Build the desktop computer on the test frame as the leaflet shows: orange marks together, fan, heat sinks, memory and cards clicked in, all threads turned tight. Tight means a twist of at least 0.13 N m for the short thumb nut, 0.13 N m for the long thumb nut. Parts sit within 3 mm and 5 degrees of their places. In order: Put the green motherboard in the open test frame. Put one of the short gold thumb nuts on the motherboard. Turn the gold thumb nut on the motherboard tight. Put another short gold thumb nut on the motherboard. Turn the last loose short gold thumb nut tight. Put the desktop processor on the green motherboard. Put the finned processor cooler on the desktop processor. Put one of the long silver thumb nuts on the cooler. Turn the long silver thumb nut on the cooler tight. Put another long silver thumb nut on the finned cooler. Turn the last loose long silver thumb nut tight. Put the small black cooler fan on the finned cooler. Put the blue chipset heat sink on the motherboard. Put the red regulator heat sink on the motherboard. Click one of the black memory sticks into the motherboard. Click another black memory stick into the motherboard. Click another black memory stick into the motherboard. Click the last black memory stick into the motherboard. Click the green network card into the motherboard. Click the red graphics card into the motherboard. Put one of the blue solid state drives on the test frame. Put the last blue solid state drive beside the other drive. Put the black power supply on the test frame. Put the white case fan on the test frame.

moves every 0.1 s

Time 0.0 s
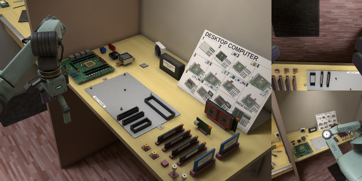C537 R438664447500600500439500579120e419633530

hold
B504499500
B514496499
B527492498
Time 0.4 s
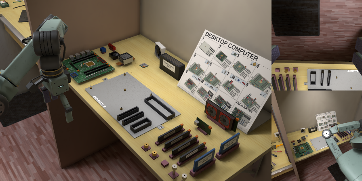C537 R441664448500600500439500580120e422633530

B539488497
B549485497
B556483497
B560482496
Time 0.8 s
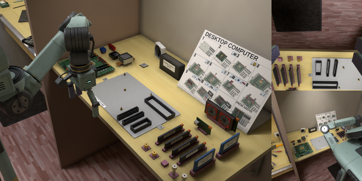C537 R463664455500600500440500580120e442633537

B558483496
B554484497
B547486497
B537489498
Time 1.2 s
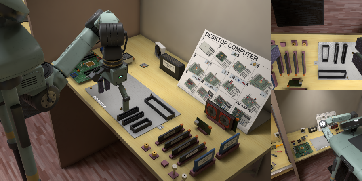C537 R486664462500600500441500581120e466633544

B524493498
B510497499
hold
hold
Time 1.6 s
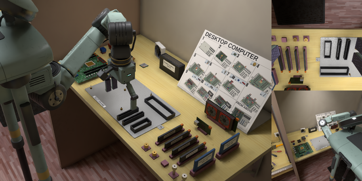C537 R490664463500600500441500581120e473633546

hold
hold
hold
hold
R495504515500495500460
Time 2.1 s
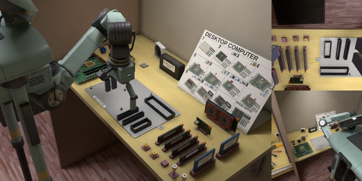C537 R489664463500600500441500580120e472633546

R489507532500490500460
R484510548500486500460
R482513556500484500460
R481514558500483500460
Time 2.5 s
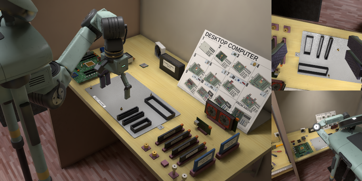C537 R483669484501600499425501566096e459640562

R480513559500482501460e437519538
R480513560501482501466e421509531
R480513560501482501500e412503521
R480514559501482501500e411503511
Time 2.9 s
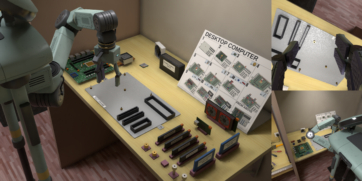C537 R474675510500600499410500543060e428647576

R480514560501482500500e411502500
R481513558501483500500e417499490
R480513560500482500500e426502484
R480513560501482500500e437503481
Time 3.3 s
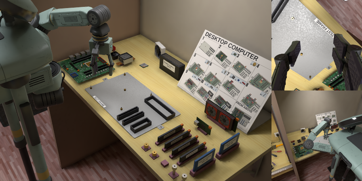C537 R466681535500600499402500518058e392648574

R481514561501482500500e447504480
R481514559501483501500e456497477
R481513559501483501500e466500481
R481513561501482500500e475508488
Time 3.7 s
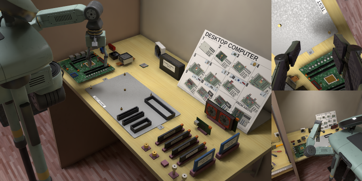C537 R458687561500600499400500492058e372649565

R481514561501482500500e481512493
R481514561501482500500e484498488
R481514560501482500500e489491488
R481513560502482500500
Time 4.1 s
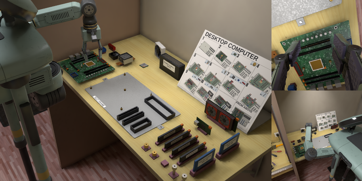C537 R449693587500600499406500466058e365650561

R481515560502482500500
R482519558501483500500
R484524554501484501500
R490527537501489501500
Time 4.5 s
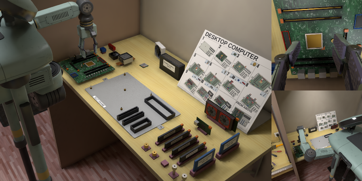C537 R442702610500600499417499444058e366654563

R495527521501494500500
R499517509501497500500
hold
R502501500501500500500
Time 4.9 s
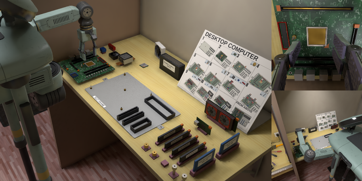C537 R441708613500600499419499441058e366658564

hold
R501502500
R500511499
R500521498501501500500
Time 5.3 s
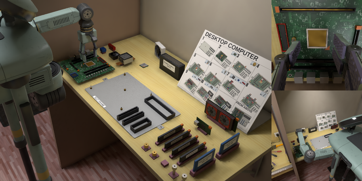C537 R441711613500600500419500442058e366659564

R500525499
R500521500
R500513500
R500505500
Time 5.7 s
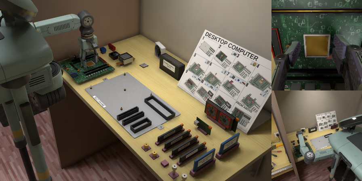C537 R441719613500600500419500442058e365663565

hold
R500500500500500500476
hold
hold
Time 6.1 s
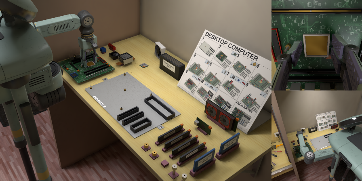C537 R441718613500600500419500442049e365663565

hold
hold
hold
hold
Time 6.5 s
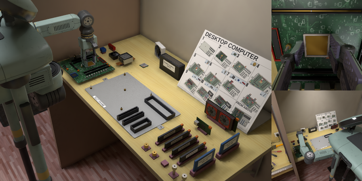C537 R441718613500600500419500442044e365663565

hold
hold
hold
R506490494
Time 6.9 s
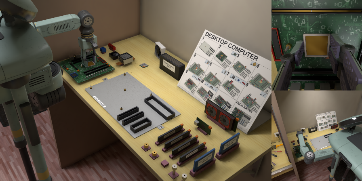C537 R441718613500600500419500442044e365663565

R514479485
R526475471
R535479459
R540487454
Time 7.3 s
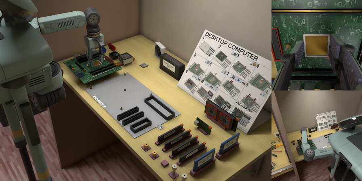C537 R453710599500600501419501442044e368658566

R541492453
R542494451
R541495451
R541495452
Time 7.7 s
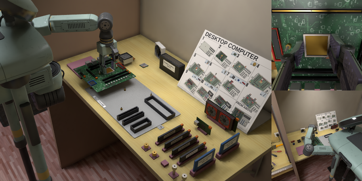C537 R470708578500600501419500442044e379653570

R542495452
R541498453e543485510
R538503456e543496512
R527511469e534514514
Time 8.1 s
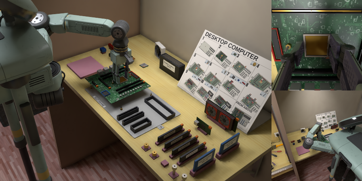C537 R487709559500600501419500442044e396649575

R514516484e519517510
R505511494499500500500
R501502499
hold
hold
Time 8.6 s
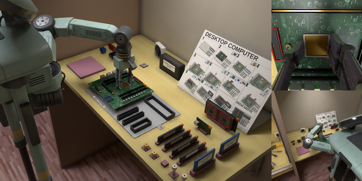C537 R489713556500600500419500442044e401653578

R500499500
R500500501
R500502501
R500503501
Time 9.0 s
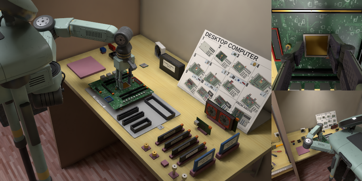C537 R489714557500600500419500442044e401654578

R500504500501500501500
R500504500
R500503500
R500503500
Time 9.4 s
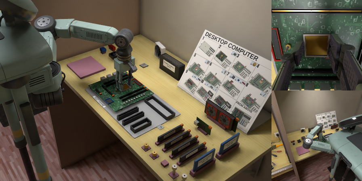C537 R489717557500600501419500442044e402655578

R500504500
R500504500
R500503500
R500501500
hold
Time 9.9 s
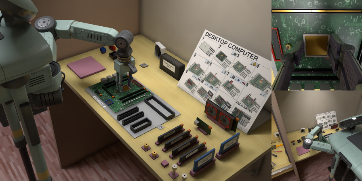C537 R489718557500600501419500442044e402655578

hold
R500500500
R500501500500500500510
hold
hold
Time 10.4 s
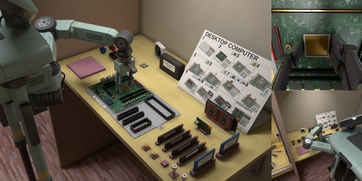C537 R489718557500600500419500441054e402656578

hold
R500498499
R500486497500499500500
R502474491500497500476
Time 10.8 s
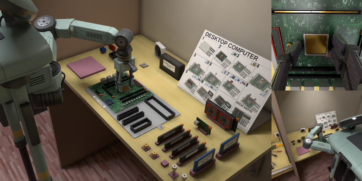C537 R489714556500600500420500441054e402654578

R506468474500492500500
R511471457500486500500e525484498
R514478446500482500500e535490500
R514488443499482500500e541495500
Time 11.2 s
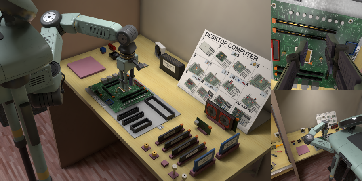C537 R494703537500600501434501425030e411648577

R515494440499481500500e548496498
R515498440500480500500e553502498
R515501439499480500500e557504494
R515502439499481500500e558503489
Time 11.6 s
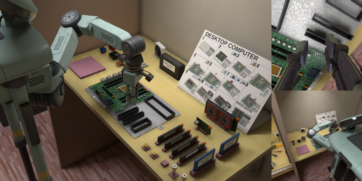C537 R500703511500600501458500409030e434647575

R515502441499481500500e560506484
R515502440499480500500e559501478
R515503440499480500500e558503473
R515503440500480499500e556501467
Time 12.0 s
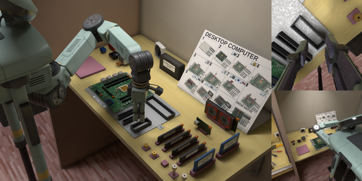C537 R506704485499600500486500401030e460647565

R515506441499480499500e555508463
R514510445499482499500e548508463
R509517461499487500500e532507473
R505520480499493500500e516506486
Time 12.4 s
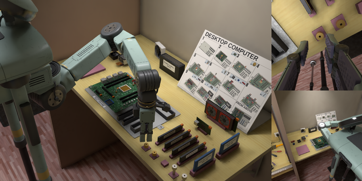C537 R511709464499600501508501400030e480650550

R503514493499497499500e505505497
hold
hold
hold
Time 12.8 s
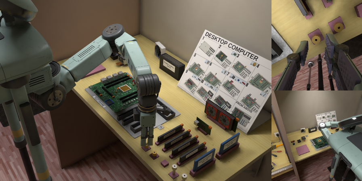C537 R511712463500600500510500400030e481651549

R501508501
R502516501
R502515501
R501510500500500500478
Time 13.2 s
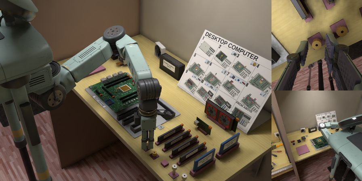C537 R512717464500600500510500400030e482653549

R500506500
hold
R500501500
hold
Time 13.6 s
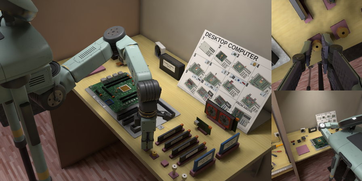C537 R512718464500600500510500400017e482654549

hold
hold
hold
R498489502500499500500
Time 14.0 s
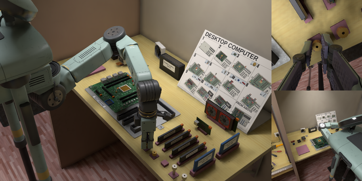C537 R512718464500600500510500401016e482654549

R495478506500495500500
R485477523500483500500
R474482540500470500500e459490533
R466489550500462500500e451506542
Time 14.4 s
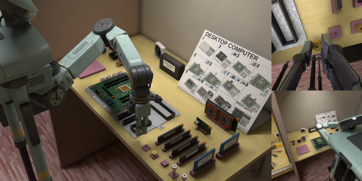C537 R504709476501600499540499408016e471649557

R464495553500459501500e443507541
R463497555500458501500e432501537
R462497557500457501500
R462497555500458501500
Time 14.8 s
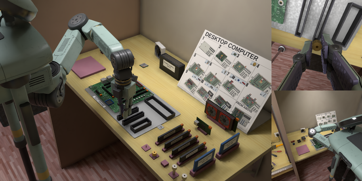C537 R490707497501600499582498443016e442650574

R463497555500458502500
R463497556501457501500e412503506
R463497556501457501500e413506497
R463497555500458501500
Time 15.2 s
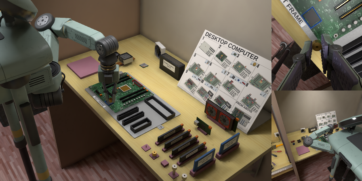C537 R473706523501600500600499510016e404652577

R462497556500457501500e415497475
R462497556500457501500
R463497556501457501500
R464500554501459501500
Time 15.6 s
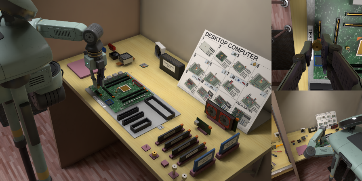C537 R457705547501600499575500567016e371652565

R466504552501461501500
R475513539501471500500e473508480
R486519521501484500500e486510491
R495514509501493501500
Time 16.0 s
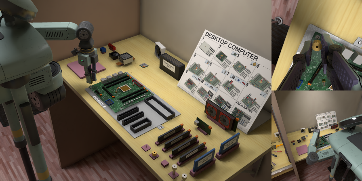C537 R448710560501600500547500588016e358655556

hold
R500500501500500500500
hold
R500500500
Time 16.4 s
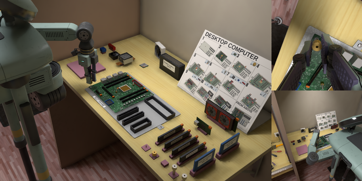C537 R448711561500600500545500589016e358655556

hold
R500502500
R500504500500500499500
R500505499
R500505499
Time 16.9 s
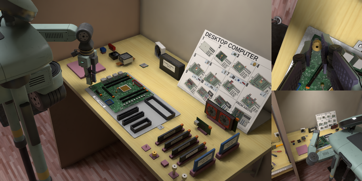C537 R448712561501600500545500589016e357656556

R500505500
R500506500
R500506500
R500505500
